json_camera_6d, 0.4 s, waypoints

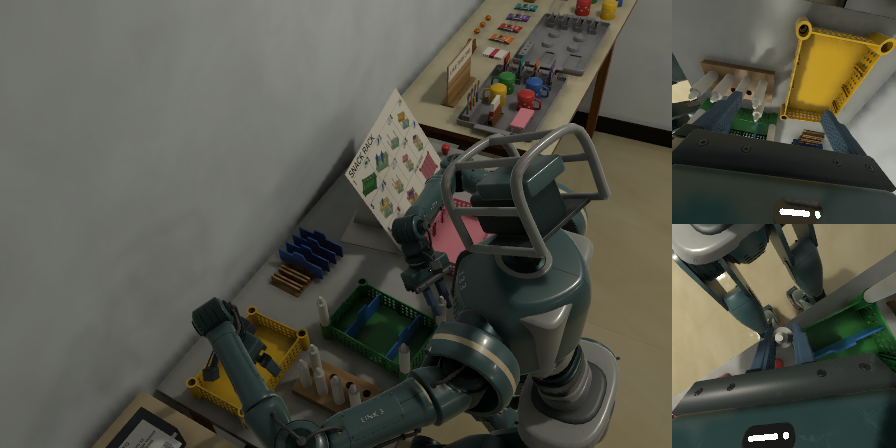R 248 194 1442, 41 87 28, -79 49 -37, 23. L -174 284 1305, 26 53 81, -81 -35 48, 110. Base. Camera 1291, -10 -71 -70
{"right": {"position": [0.248, 0.194, 1.442], "rotation": [0.454, 0.069, -0.888, -0.793, 0.486, -0.368], "gripper": 0.023}, "left": {"position": [-0.174, 0.284, 1.305], "rotation": [-0.533, 0.776, -0.337, -0.806, -0.345, 0.481], "gripper": 0.110}, "base": [0.000, 0.000, 0.000]}

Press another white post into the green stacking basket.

{"right": {"position": [0.248, 0.195, 1.444], "rotation": [0.456, 0.069, -0.887, -0.793, 0.485, -0.369], "gripper": 0.034}, "left": {"position": [-0.174, 0.284, 1.305], "rotation": [-0.533, 0.776, -0.338, -0.807, -0.345, 0.480], "gripper": 0.110}, "base": [0.000, 0.000, 0.000]}
